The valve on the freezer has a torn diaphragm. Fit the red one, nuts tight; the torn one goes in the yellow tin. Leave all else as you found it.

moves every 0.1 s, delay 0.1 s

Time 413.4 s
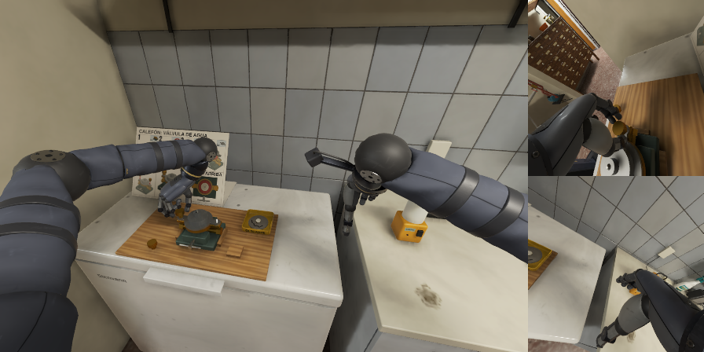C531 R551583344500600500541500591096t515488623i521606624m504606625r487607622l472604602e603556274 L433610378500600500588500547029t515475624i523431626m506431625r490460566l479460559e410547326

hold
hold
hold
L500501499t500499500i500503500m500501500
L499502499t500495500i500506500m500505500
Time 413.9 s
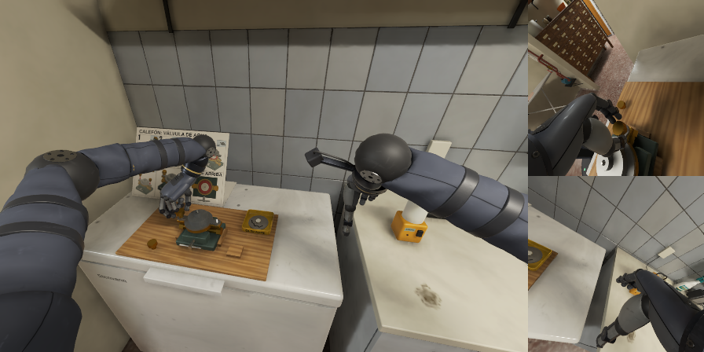C531 R551583344500600500541500591096t515488623i521606624m504606625r487607622l472604602e603556274 L433610378500600500581500559029t515475624i523431626m506431625r490460566l479460559e413548327

L499502500i500506500
Lt500501500i500506500m500505500
Lt501501500i500506500m500505500
L500500500500501500500t501499500i500502499m501500500
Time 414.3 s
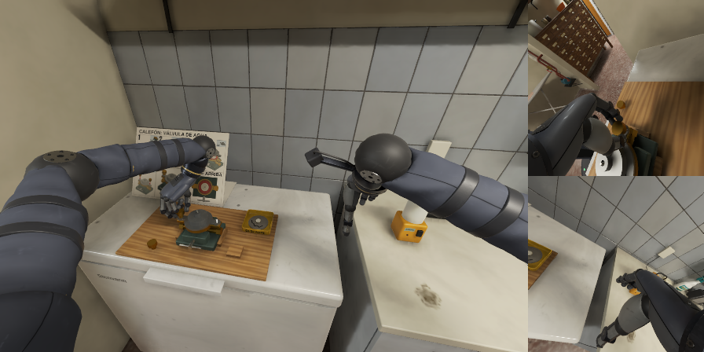C531 R551583344500600500541500591096t515488623i521606624m504606625r487607622l472604602e603556274 L432610378500600500581500559023t514474624i524437626m506436625r490460566l479460559e413548327

L500500500501510500500t501490498i499504498m500502499r500500499l500500499
L501500500501521500500t502482495i499507497m500505497r500500497l500500497e491494494
L500500500500535500500t502478493i498510496m499509496
L500500500500547500500i499511497r500500497
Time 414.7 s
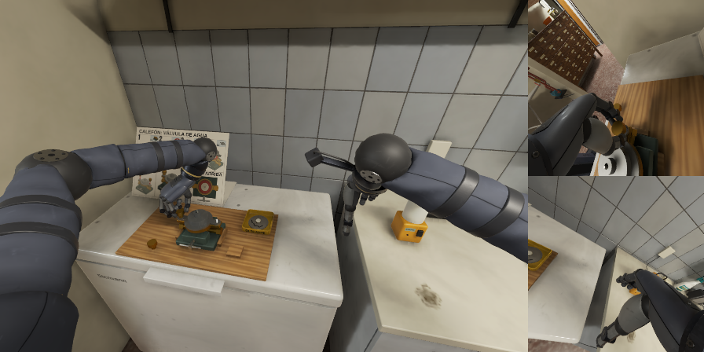C531 R551583344500600500541500591096t515488623i521606624m504606625r487607622l472604602e603556274 L433610378500600500592500540020t515472624i524438625m506437625r490460564l479460558e411547326

L499500499500555500500t501480494r500500497l501499498e469497479
L499500499500558500500l501499498
L499500499500559500500r500500497l501499498
L500500499500559500500t500480494r500500497l500500498
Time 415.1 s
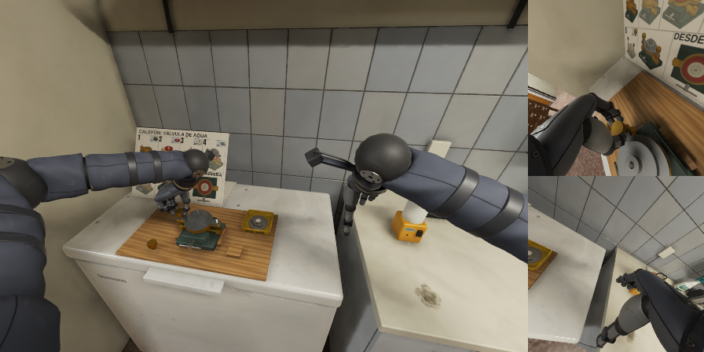C531 R551583344500600500541500591096t515488623i521606624m504606625r487607622l472604602e603556274 L433611379500600500592500460018t516472624i525438626m506438625r490460561l479459555e398546317

L500500499500559500500
L499500499500558499500t500481494i497511496r500499497l500500498
L499500499500554499500
L499500499500550500500
